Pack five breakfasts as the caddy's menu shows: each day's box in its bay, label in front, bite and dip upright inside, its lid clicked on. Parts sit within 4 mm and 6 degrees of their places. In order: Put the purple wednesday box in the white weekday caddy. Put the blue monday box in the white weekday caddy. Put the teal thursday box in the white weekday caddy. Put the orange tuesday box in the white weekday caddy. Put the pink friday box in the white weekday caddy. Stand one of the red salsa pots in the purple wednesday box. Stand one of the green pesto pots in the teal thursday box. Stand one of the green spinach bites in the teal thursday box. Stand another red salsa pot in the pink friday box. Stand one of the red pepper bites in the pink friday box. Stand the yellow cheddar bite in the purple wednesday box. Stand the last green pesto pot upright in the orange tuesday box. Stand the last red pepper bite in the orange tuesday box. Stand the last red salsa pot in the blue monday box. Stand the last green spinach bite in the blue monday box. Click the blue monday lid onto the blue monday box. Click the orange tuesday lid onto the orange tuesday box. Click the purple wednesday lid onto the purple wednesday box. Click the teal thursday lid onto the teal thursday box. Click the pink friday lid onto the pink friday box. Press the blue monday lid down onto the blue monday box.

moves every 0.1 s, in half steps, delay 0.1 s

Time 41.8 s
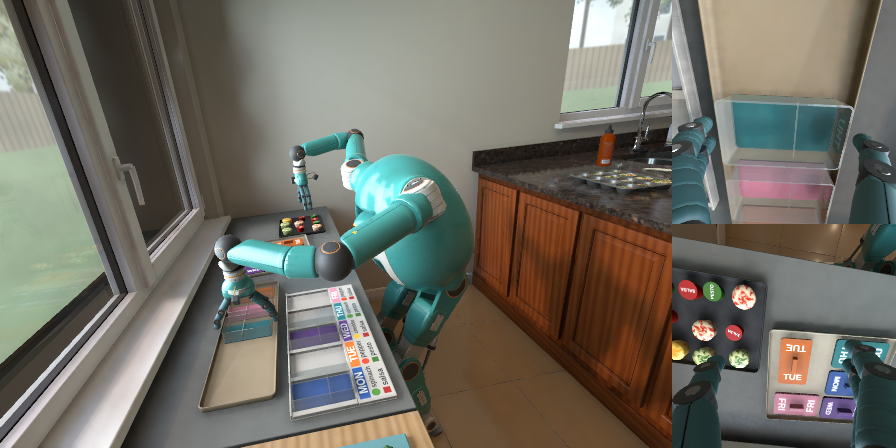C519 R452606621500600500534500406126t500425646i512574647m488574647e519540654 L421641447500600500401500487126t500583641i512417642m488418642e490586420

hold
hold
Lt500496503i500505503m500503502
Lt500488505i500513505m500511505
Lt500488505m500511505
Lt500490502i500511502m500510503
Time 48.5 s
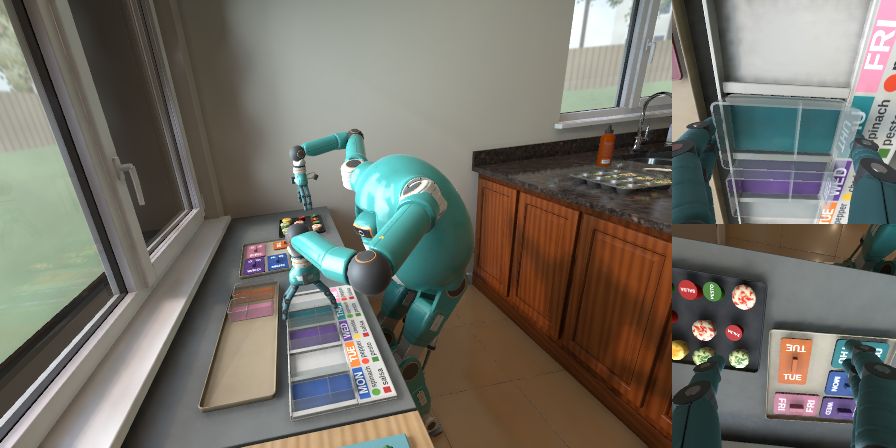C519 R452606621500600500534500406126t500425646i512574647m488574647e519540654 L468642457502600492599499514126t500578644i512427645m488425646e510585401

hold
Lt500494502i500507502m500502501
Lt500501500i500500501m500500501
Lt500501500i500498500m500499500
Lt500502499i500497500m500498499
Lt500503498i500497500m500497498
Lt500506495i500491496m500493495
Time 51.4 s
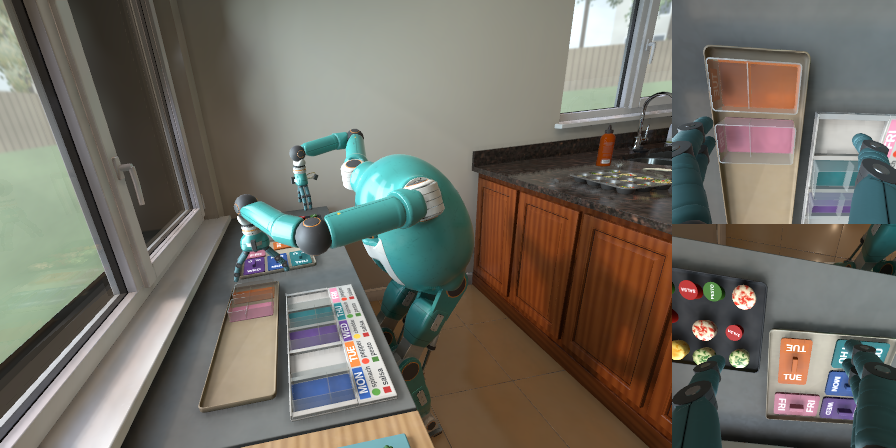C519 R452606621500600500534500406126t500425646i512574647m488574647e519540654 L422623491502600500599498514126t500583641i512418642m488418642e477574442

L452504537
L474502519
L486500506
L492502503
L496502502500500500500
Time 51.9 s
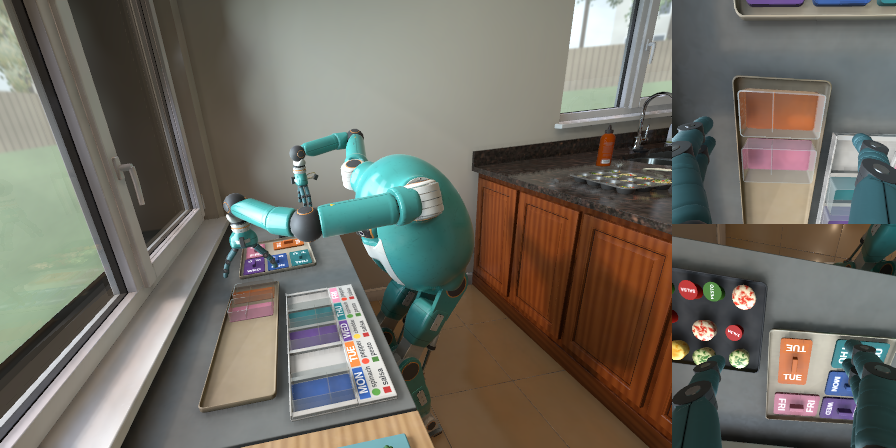C519 R452606621500600500534500406126t500425646i512574647m488574647e519540654 L414623497500600500599500514126t500583641i512418642m488418642e474573453

L499500501
hold
hold
hold
L499514499
L499530499
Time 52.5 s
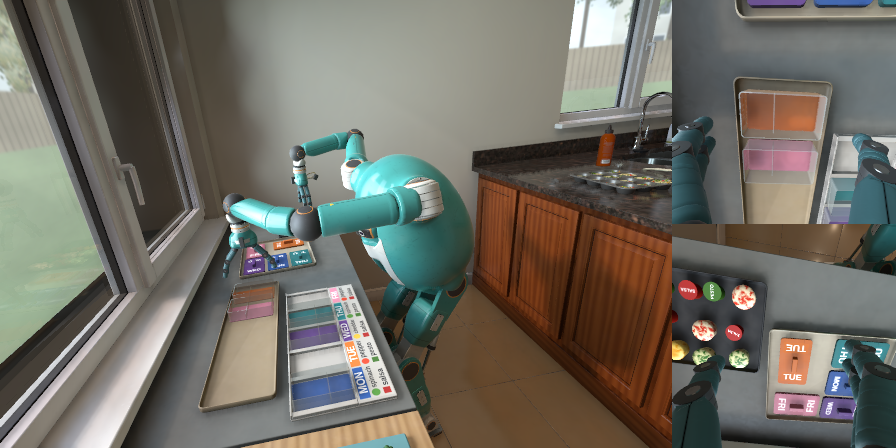C519 R452606621500600500534500406126t500425646i512574647m488574647e519540654 L414624497501600500599500514126t500583641i512418642m488418642e474573454

L499548499
L499558499
L499554499501500501500
L500542500
L500532500
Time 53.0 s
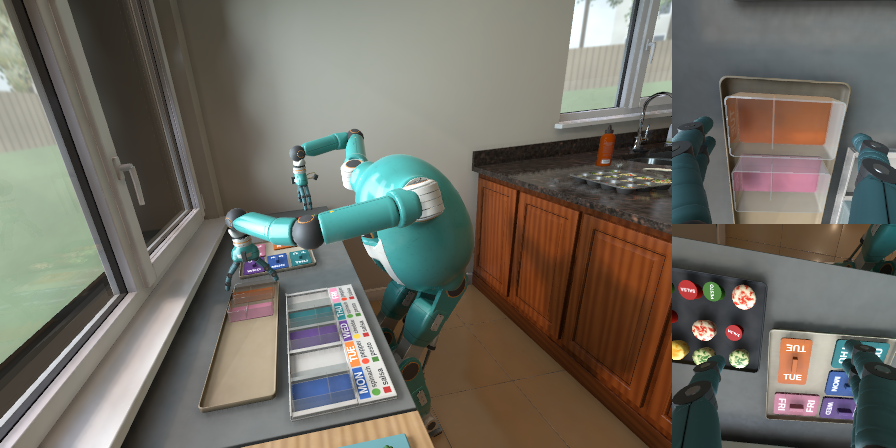C519 R452606621500600500534500406126t500425646i512574647m488574647e519540654 L413637496500600500599500514126t500583641i512418642m488418642e475580454

L501526501
L500516500
hold
L500500500
Lt500496502i500503502m500505503
Lt500488505i500511505m500513505
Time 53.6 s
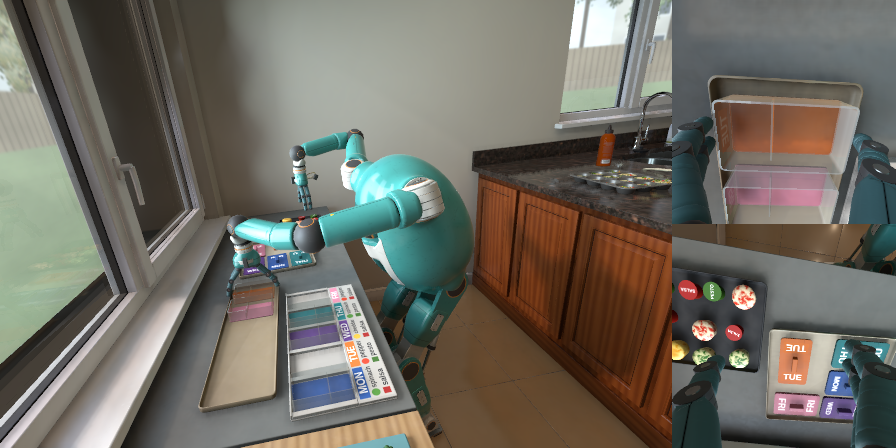C519 R452606621500600500534500406126t500425646i512574647m488574647e519540654 L414641497500600500599500514126t500583641i512418642m488418642e475582454

Lm500513504
Li500510503m500511502
Lt500504498i500504502m500504502
Lt500501500i500506502m500505503
Lt500495503i500507503m500507504
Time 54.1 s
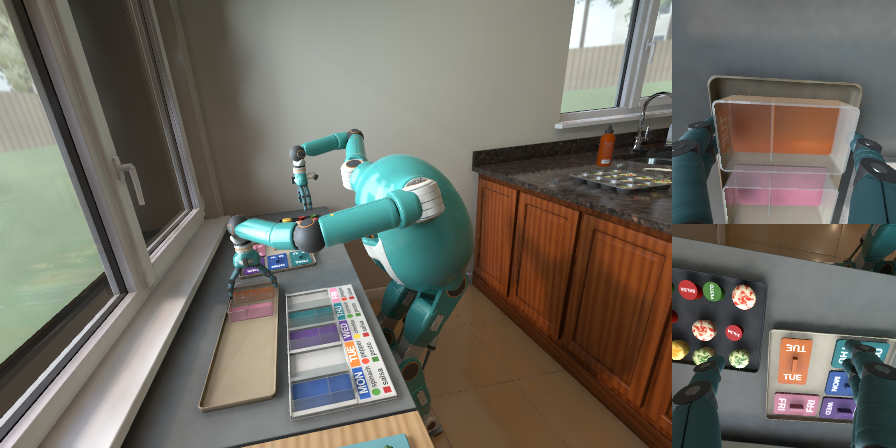C519 R452606621500600500534500406126t500425646i512574647m488574647e519540654 L414641496500600501599500514126t500579642i512426646m488427645e475582454

Lt500491504
Lt500487505i500507502m500509502
Lt500486505i500509501m500511501
Lt500488505
Lm500510502
hold
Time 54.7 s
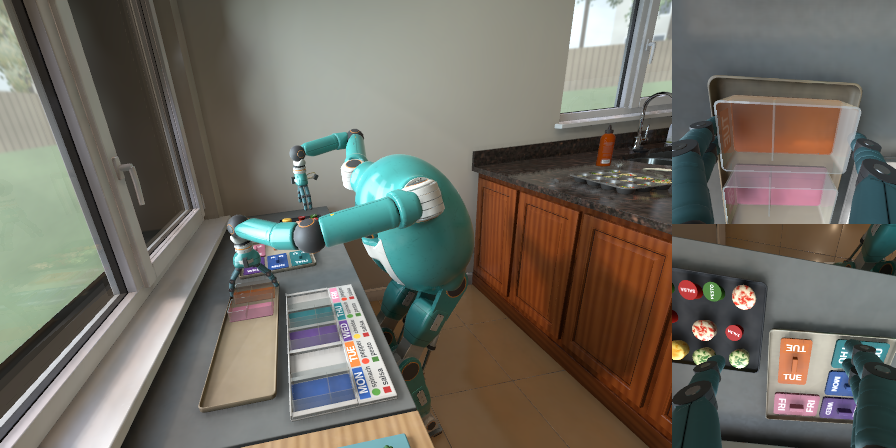C519 R452606621500600500534500406126t500425646i512574647m488574647e519540654 L414641496500600501599500514126t500579643i512429645m488429645e475582454

L500498500
L500488500499500501500
L500472500
L499446499
L501426496500496500500
L515432476499474501500
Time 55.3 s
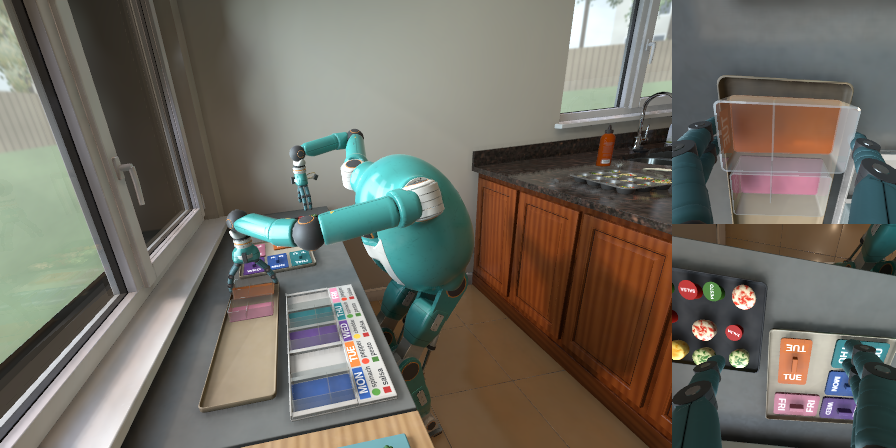C519 R452606621500600500534500406126t500425646i512574647m488574647e519540654 L414632496500600500599500514126t500579643i512429645m488429645e474576453

L531450455499452501500
L539472444500442500500e521506429
L541488439500438497500
L541498439500436497500
L542500441500436500500
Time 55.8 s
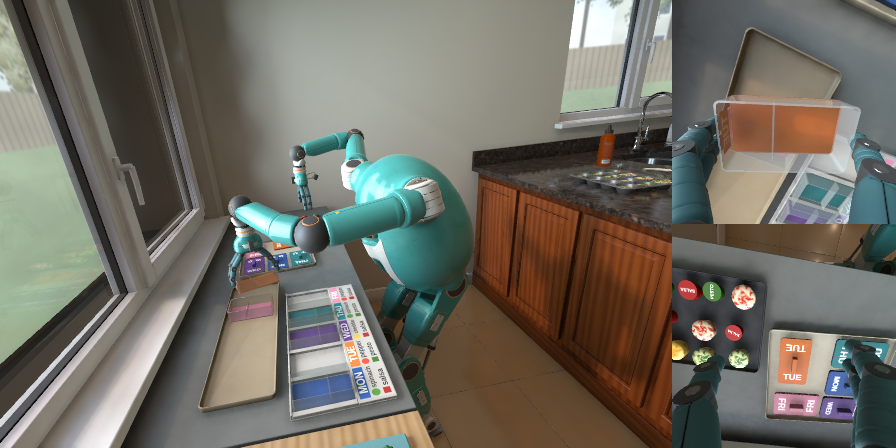C519 R452606621500600500534500406126t500425646i512574647m488574647e519540654 L423623483499600499581501558126t500579643i512429645m488429645e480576434

L544502439500436500500
L542500438500436497500
L542500441500436497500
L542502441499436499500
L542502441499436499500
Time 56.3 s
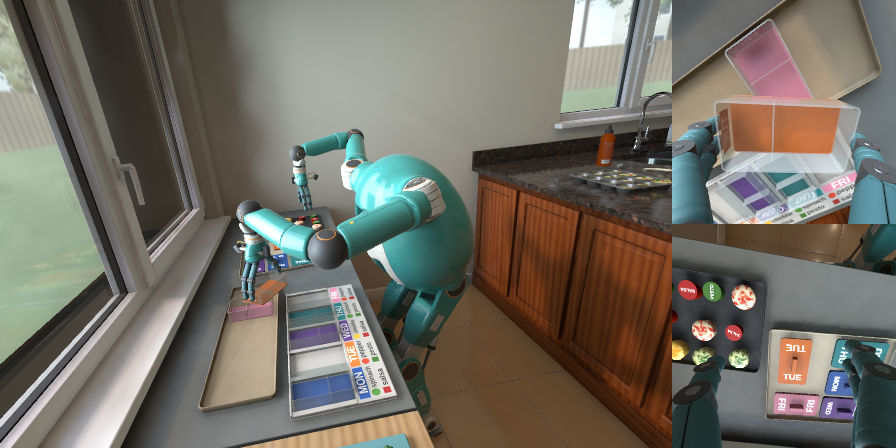C519 R452606621500600500534500406126t500425646i512574647m488574647e519540654 L435623467500600499533501594126t500579643i512429645m488429645e491579417

L542502441501436499500
L541500439501436499500
L542502438499436499500
L544502439499436499500
L544502439500436500500
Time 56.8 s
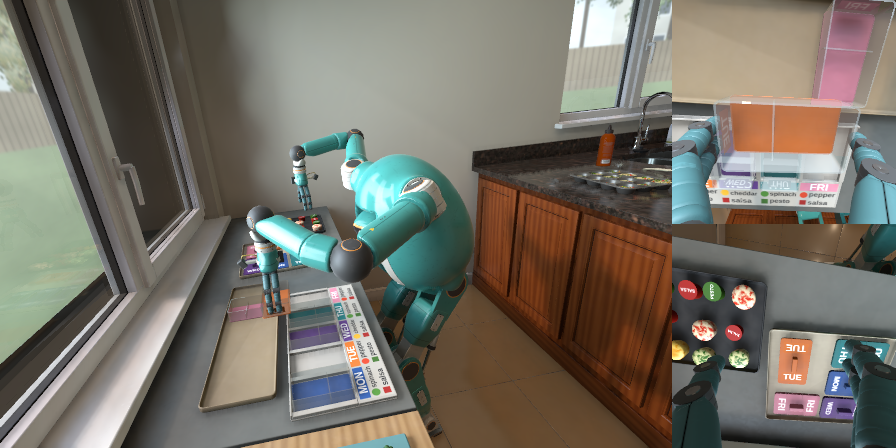C519 R452606621500600500534500406126t500425646i512574647m488574647e519540654 L447624450500600499473501596126t500579643i512429645m488429645e505579403

L542500441500436500500t500487505
L542500441500436497500
L542500441500438497500
L544502439500438500500
L544502439500436500500
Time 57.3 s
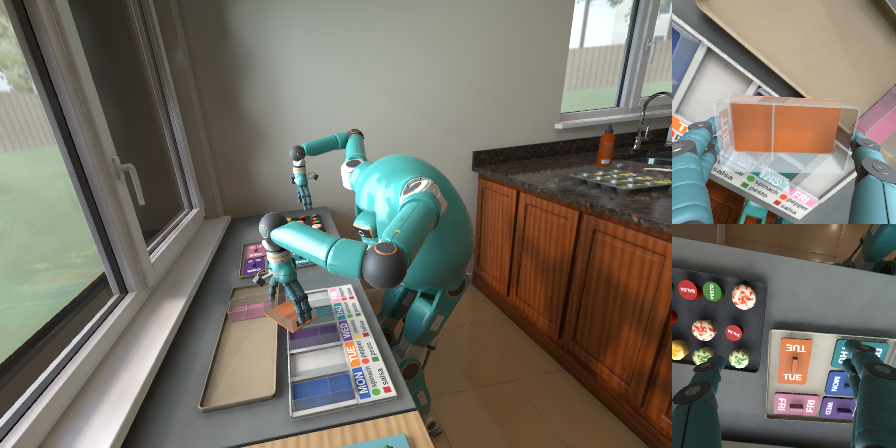C519 R452606621500600500534500406126t500425646i512574647m488574647e519540654 L459624434501600500423501564126t500579643i512428645m488428645e522577393

L544502439499436499500
L544502439499438499500e566472477
L542502441500438500500
L541506442500440500500
L538512448500446500500
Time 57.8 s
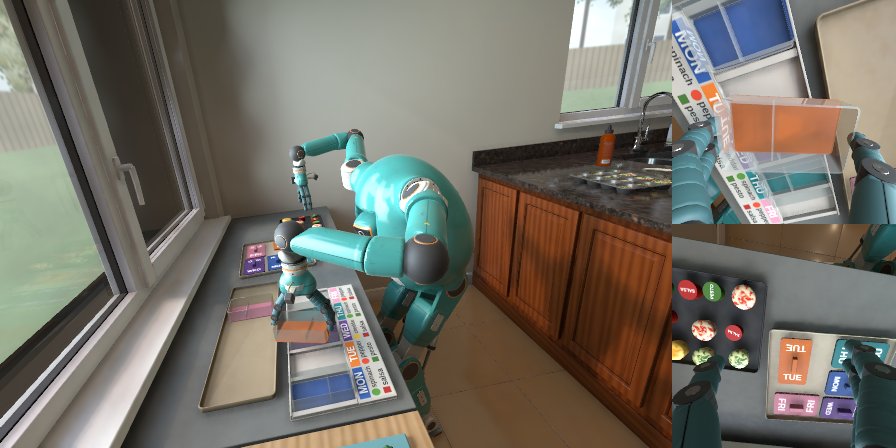C519 R452606621500600500534500406126t500425646i512574647m488574647e519540654 L470625418500600500400500509126t500579643i512428645m488428645e540571388

L525516465500464500500
L511516483500482500500
L504512493499492499500
hold
L500502500500500500500
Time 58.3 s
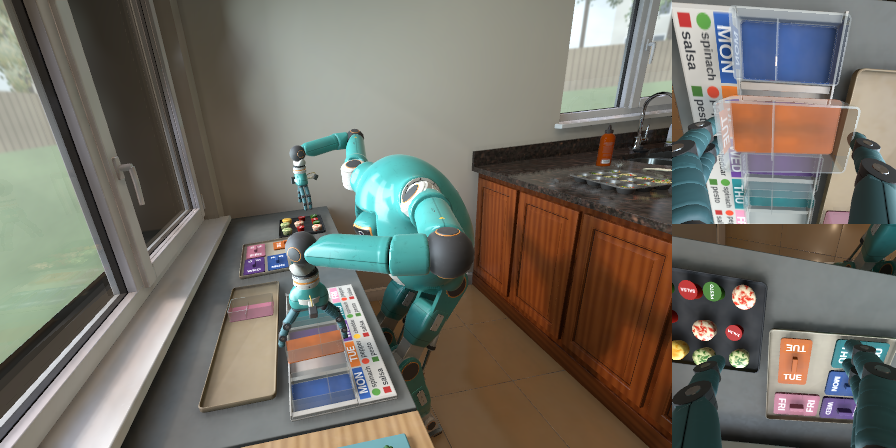C519 R452606621500600500534500406126t500425646i512574647m488574647e519540654 L475629411501600500401501484126t500579643i512428645m488428645e545570387

hold
hold
L500500500
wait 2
L501508501
L501520501500500503500
L502534504499500504500
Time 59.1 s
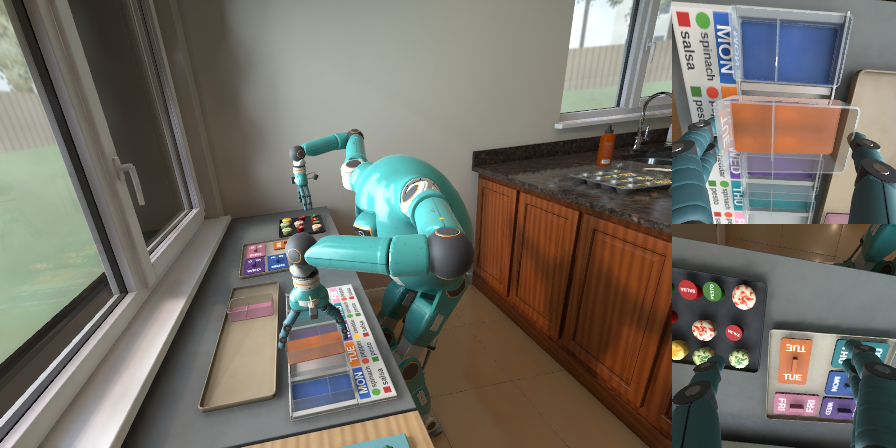C519 R452606621500600500534500406126t500425646i512574647m488574647e519540654 L475631411500600500401500484126t500579643i512428645m488428645e546570387

L503542503
L501538501499502501500
L500528500497502503500
L501520501
L501516501
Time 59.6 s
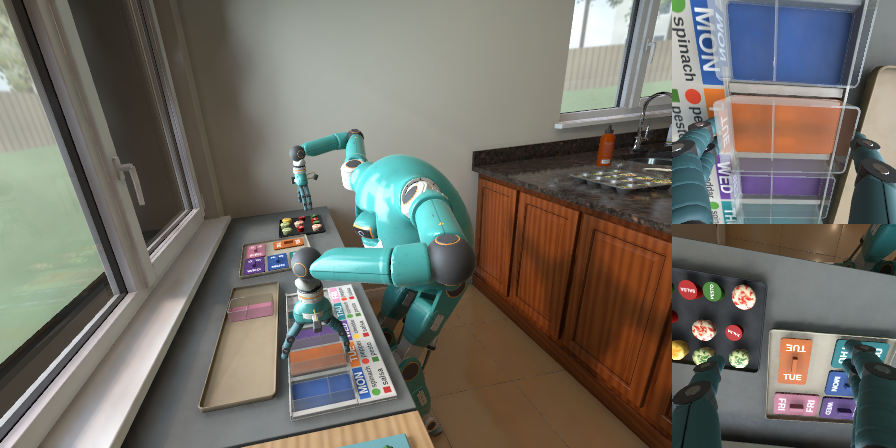C519 R452606621500600500534500406126t500425646i512574647m488574647e519540654 L476640411497600499401497485126t500579643i512428645m488428645e547574387

L500510500
Lt500486505i500507502m500509502
hold
hold
L500500500t500494503i500504502m500505502
Lt500501500i500501501m500501501
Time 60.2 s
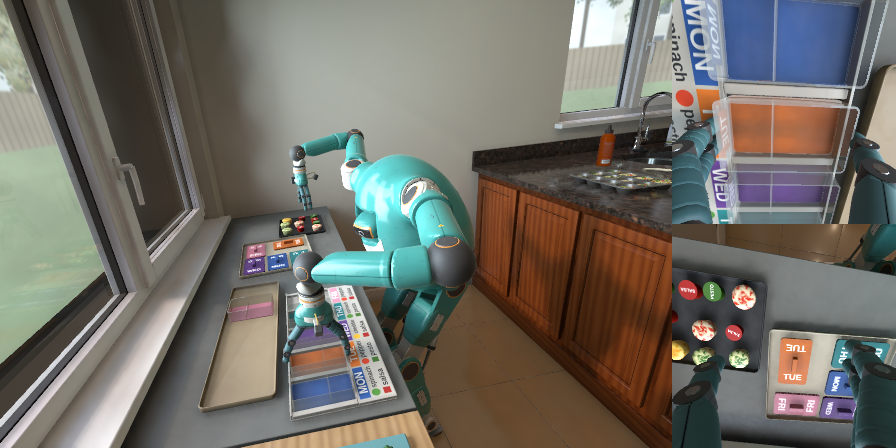C519 R452606621500600500534500406126t500425646i512574647m488574647e519540654 L476642412497600498401497485126t500580643i512427645m488427645e547574387

Lt500502499i500499500m500499500
Lt500503498i500498500m500498500
Lt500504498i500497500m500497500
Lt500506496i500491497m500491497
Lt500504497
Lt500500499
Lt500498501i500498499m500498499
